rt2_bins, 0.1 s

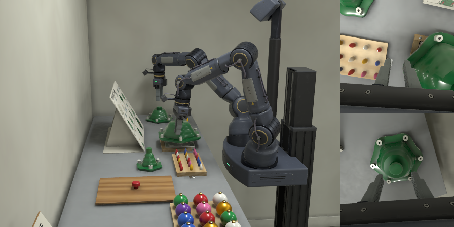R 459 -551 983, 0 0 -100, -34 -94 0, 54. L 415 49 963, 14 2 -99, 9 -100 0, 24. Base. Camera 605 1850 1524, -8 -96 -26, -100 9 0

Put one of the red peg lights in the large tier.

0 128 128 128 128 128 128 130 129 136 123 127 133 142 199 128 128 128
